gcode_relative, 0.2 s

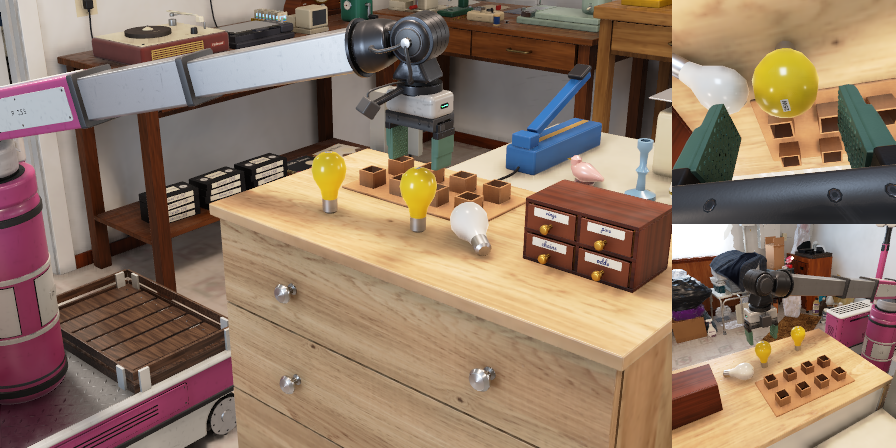R 186 -1043 129, 1 0 -100, 0 100 0, 76. Camera -873 -1907 574, 66 65 -38, 70 -72 -3

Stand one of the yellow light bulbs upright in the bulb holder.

G91 G1 X-3.9 Y2.1 Z-2.6
